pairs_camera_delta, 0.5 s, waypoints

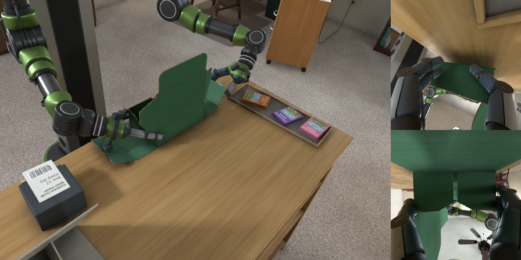R -168 -18 1012, 58 -9 81, -75 -46 48, 126, tips 0 -86 140, 12 79 143, -12 79 144. L 67 -154 1193, -79 52 32, 30 79 -53, 50, tips 0 36 146, 12 -32 146, -12 -32 146. Base. Camera 746, 9 -72 -68

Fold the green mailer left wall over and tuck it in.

R: position x=+0 y=+0 z=+0 rotation rx=+0.0 ry=+0.0 rz=-0.1 thumb thumb_x=+0 thumb_y=+3 thumb_z=+1 index index_x=+0 index_y=+0 index_z=+1 middle middle_x=+0 middle_y=-3 middle_z=+1 | L: position x=-2 y=-24 z=-37 rotation rx=-17.1 ry=+25.1 rz=-4.7 grip=-2 thumb thumb_x=+0 thumb_y=-2 thumb_z=+0 index index_x=+0 index_y=+0 index_z=+0 middle middle_x=+0 middle_y=+0 middle_z=+0
